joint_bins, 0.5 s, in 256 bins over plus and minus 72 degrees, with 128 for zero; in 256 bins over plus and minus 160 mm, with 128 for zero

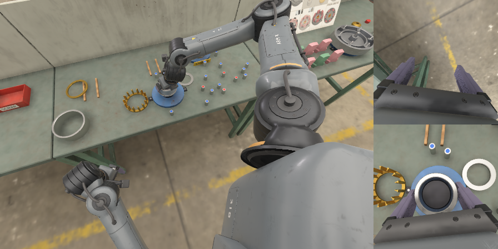R joints 71 88 -92 113 -55 -35 -33, 428 -541 79, 39 -32 -86, -64 -77 0, 89. L joints 22 -10 -37 90 14 -115 25, 462 -35 61, 0 0 -100, 0 100 0, 94. Torso joints 423. Base. Head -73 64. Camera 177 -59 715, 12 -42 -90, -96 -29 0

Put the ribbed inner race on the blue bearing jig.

122 125 124 123 139 126 124 217 128 128 128 128 128 128 128 255 128 128 128 128 128 128
